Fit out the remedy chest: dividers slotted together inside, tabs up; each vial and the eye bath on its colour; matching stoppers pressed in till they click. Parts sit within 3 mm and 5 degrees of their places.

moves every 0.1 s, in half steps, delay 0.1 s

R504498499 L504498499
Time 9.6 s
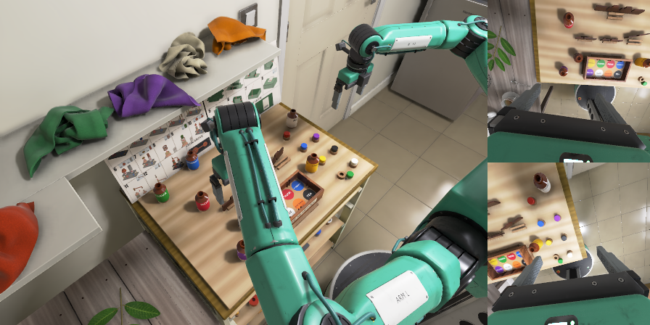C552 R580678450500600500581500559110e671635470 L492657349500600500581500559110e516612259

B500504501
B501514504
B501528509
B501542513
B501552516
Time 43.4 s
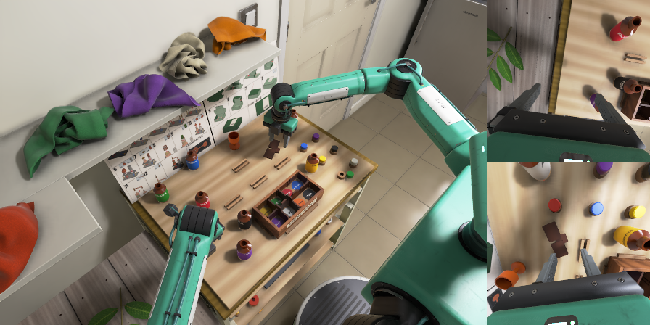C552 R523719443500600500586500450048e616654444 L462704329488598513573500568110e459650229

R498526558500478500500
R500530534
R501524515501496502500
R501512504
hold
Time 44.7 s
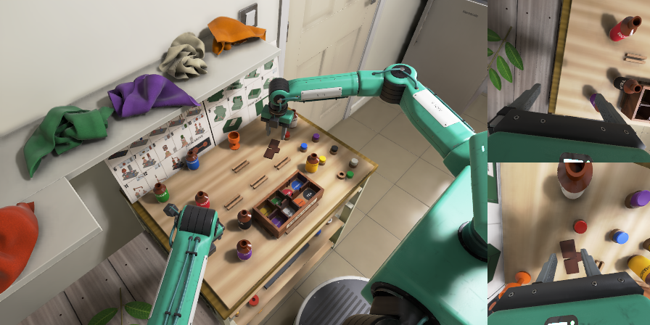C552 R522726454500600500592501462048e615659444 L462704329488598513573500568110e459650229

R500540500
R502532499
R502520499
R502508499
R502502499500500500481
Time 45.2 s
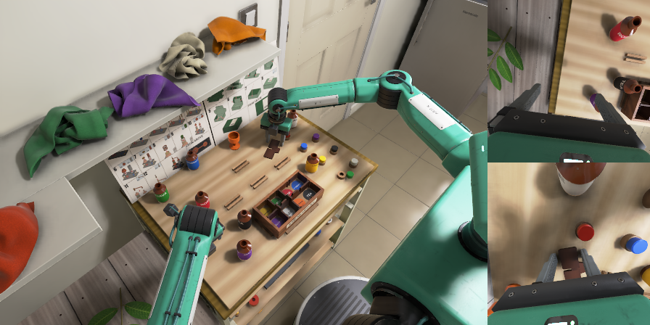C552 R522736454500600500592500462048e614664444 L462704329488598513573500568110e459650229

R504500499
hold
hold
R502496499
R502480499e497486499
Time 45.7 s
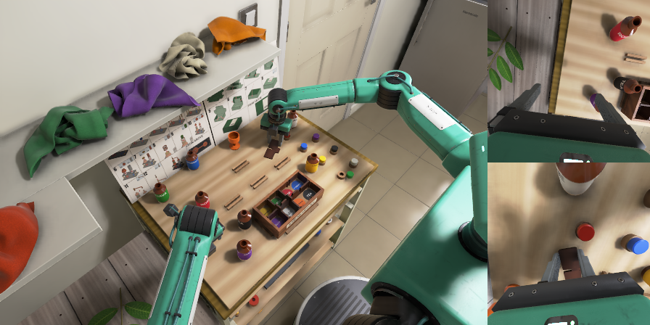C552 R522736454500600500592500462035e614664444 L462704329488598513573500568110e459650229

R502460493500502500490
R502446471493514498500
R502444448484528497500
R502452442480542497500
R501464440477550496500
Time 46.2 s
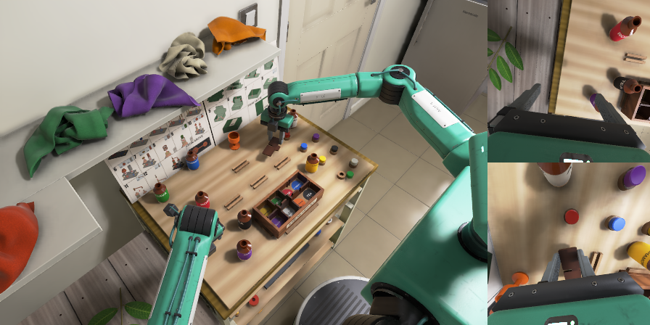C552 R522724445500600491583495445035e615658444 L462704329488598513573500568110e459650229

R501472440475552496500
R501474440473552497500 L503494501500500500460
R503474439473552497500 L510478509500500500460
R503474439473552497500 L520462520501500497460
R503474439473550495500 L538460546508502486460
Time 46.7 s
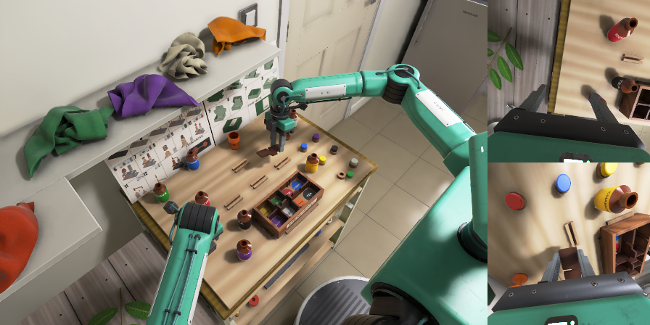C552 R522718431495596471553478418035e617659445 L463701330489599513573499568078e459649230

R502474442473550495500e521500505 L553466568513502478460
R500474441475552496500 L560476578518502472460
R501472440475552496500 L565482579519502470500
R503474437475552496500 L565488579518502468500
R501472440475552496500 L564486581520502467500
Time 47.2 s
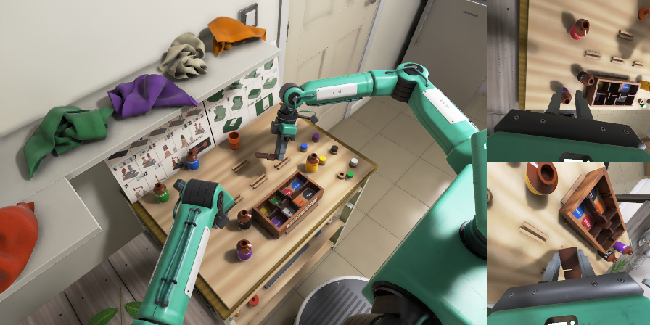C552 R522711415481587455510456411035e624659447 L477694348511596526572474565026e456646242

R501474440473552495500 L564486581520502467500e491510550
R503474439473552495500e531496504 L563484579521504469500e493510556
R503474439475552496500 L565484579521504469500e493516556
R501470438475552496500 L563484579521502469500e493520556
R501472434475550496500 L563486579519502470500
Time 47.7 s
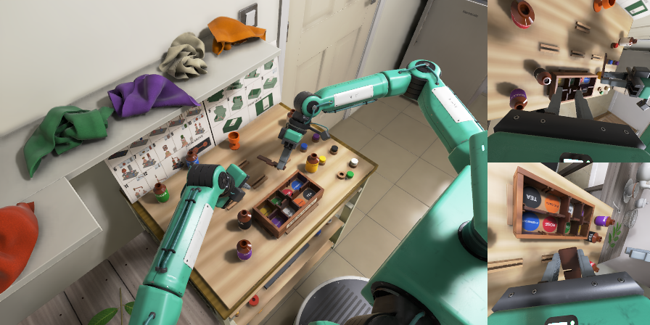C552 R522705399461577450468437429035e633658448 L493691370538583541561444556026e453649256

R501470434475546496500 L560486576518502472500
R502474442484532497500 L550490561510502481500
R502478452491516499500 L537492542505500492500
R502488470 L521494522
hold
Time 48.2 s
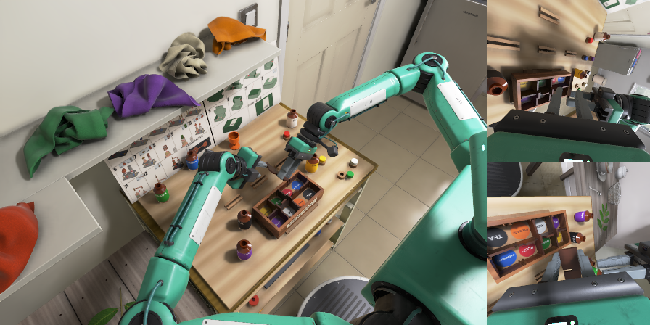C552 R522699384448570452449429452035e636651448 L505688387552571548551429549026e453653270

R501498497500500500500
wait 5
L501498497
hold
R501500497
hold
hold
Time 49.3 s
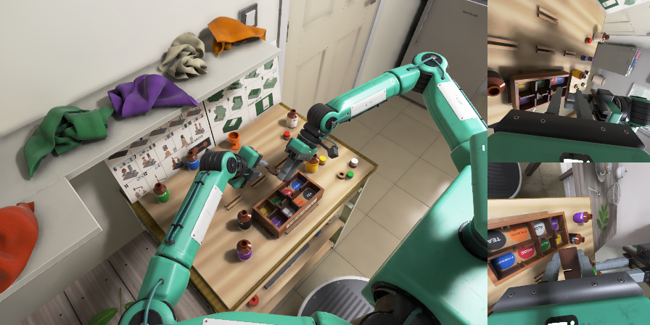C552 R522699383448570452448429452035e635651448 L505688387552571548551429549026e453654271

L511510507
L521522516e503500526
Re497498499 L527530522e502506533
L525528523e503508531
L521522518500500500500
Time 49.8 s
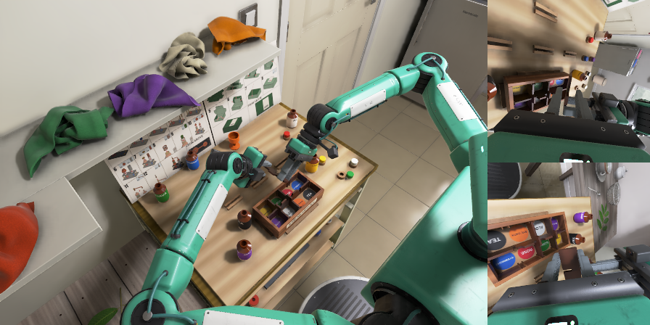C552 R522698383448570452448429452035e635651448 L509693390552571548551429549026e453654275

L516520509500500500474
L510508505500500500500
hold
hold
R499498498502500499520
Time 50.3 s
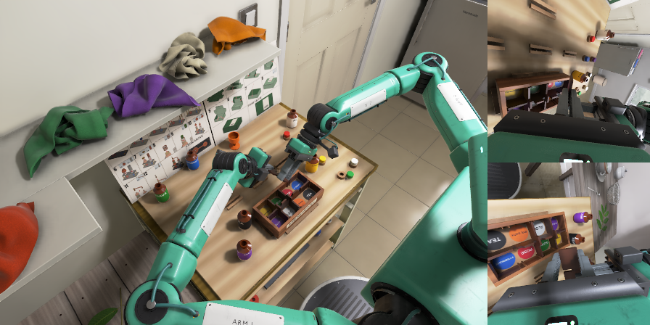C552 R522699383448570452448429452035e635651448 L512697393552571548551429549004e453655279

hold
hold
hold
R504496501
R511488507
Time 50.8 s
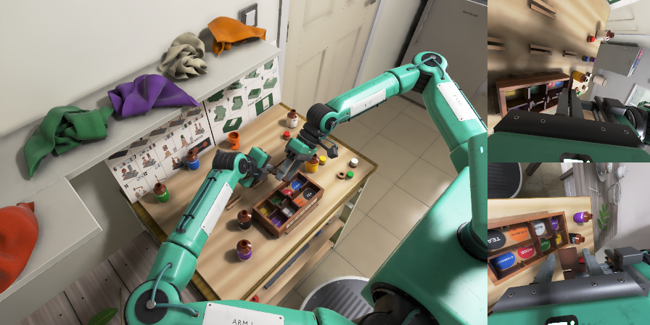C552 R522699383448571452448429452055e635651447 L512697393552571548551429549004e453655279

R517478513498500501500
R530462523
R542452534501498502500
R551466541504488505500
R556490543506478506500 L506500498498500501500
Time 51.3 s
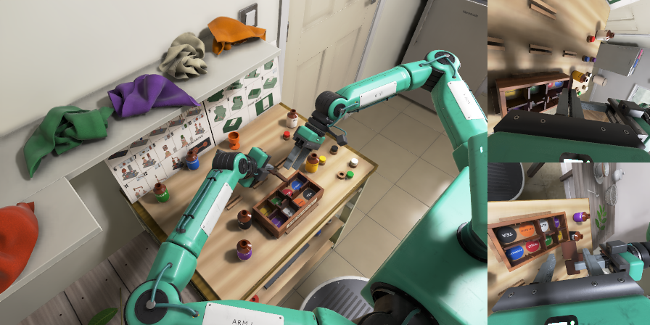C552 R530690391448570451451429449055e647651448 L512696393552571548551429549004e453655279

R553502540510462509500e539528501 L525508499493500509500
R547502536516448513500 L548518497483500519500
R543502531517442517500 L560524495472502529500
R541502530517442517500 L559530493465502538500
R538500529519444517500 L556530495464500541500
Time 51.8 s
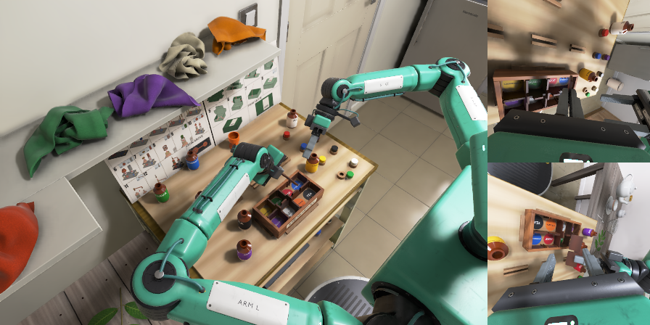C552 R541691400462572441483432428055e654657448 L522701392540584536561446558004e456647288

R540500528519444517500 L552530496464498541500
R540502528519442517500 L548530502464500541500
R540502528518442515500 L541532508467500538500
R538500529518442515500e490496502 L526538508474500529500e566480589
R537500527519442517500e492496501 L511540500483500519500
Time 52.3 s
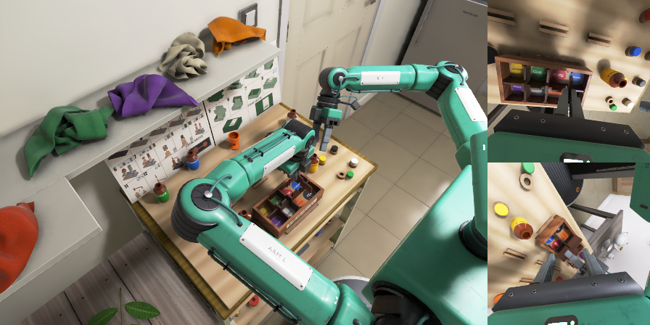C552 R552691408483578439533446422055e654660448 L534710394506600505572492569004e473631318

R537500525519442517500e498498501 L501524496
R539500524518444515500e500496500 L499508496499500503500
R538500529518444515500
R539500531519442517500 L501498497
R540502528519442517500
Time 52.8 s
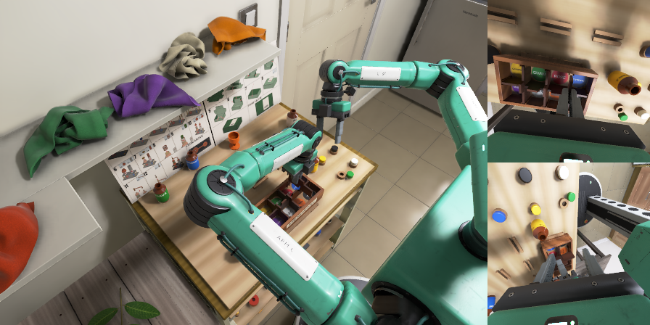C552 R562692417501586449576466444055e654658448 L535715394500600500573500569004e479631326

R540502528518442515500
R538500529518442515500
R538500529518444515500
R539500526519444517500
R539500526517442517500e530498495
